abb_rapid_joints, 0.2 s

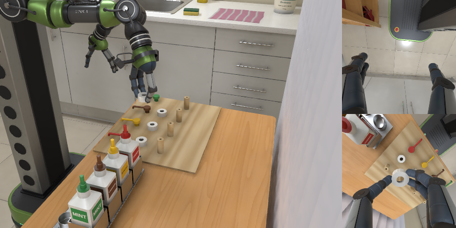R joints -6 3 91 -29 -67 -130, 527 -219 954, -2 1 -100, -78 63 2, 28, tips 0 -22 145, 12 23 146, -12 23 146. L joints 1 -33 96 0 -103 -1, 121 222 820, 0 0 -100, -100 0 0, 126, tips 0 75 145, 12 -74 147, -12 -74 147. Torso joints 825. Base. Camera 871 -1015 1394, -27 82 -50, 95 31 1
T_ROB_R: MoveAbsJ [-6.2,2.6,91.3,-28.9,-67.4,-129.9], vmax, fine, tool0;
T_ROB_R: g_MoveTo 27.7;
T_ROB_R: Set_thumb [0.0,-21.7,144.8];
T_ROB_R: Set_index [11.5,23.1,146.4];
T_ROB_R: Set_middle [-11.5,23.2,146.3];
T_ROB_L: MoveAbsJ [0.6,-33.4,96.2,-0.4,-102.8,-0.6], vmax, fine, tool0;
T_ROB_L: g_MoveTo 126.1;
T_ROB_L: Set_thumb [0.0,75.2,145.4];
T_ROB_L: Set_index [11.5,-74.1,146.5];
T_ROB_L: Set_middle [-11.5,-74.1,146.5];
Set_torso [824.8];
Set_base [0.0,0.0,0.0];

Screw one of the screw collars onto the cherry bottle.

T_ROB_R: MoveAbsJ [4.0,2.4,93.0,-22.3,-62.9,-143.1], vmax, fine, tool0;
T_ROB_R: g_MoveTo 13.0;
T_ROB_R: Set_thumb [0.0,-9.5,141.1];
T_ROB_R: Set_index [11.5,13.2,143.5];
T_ROB_R: Set_middle [-11.5,12.4,143.5];
T_ROB_L: MoveAbsJ [0.6,-33.4,96.2,-0.4,-102.8,-0.5], vmax, fine, tool0;
Set_base [0.1,0.0,0.0];
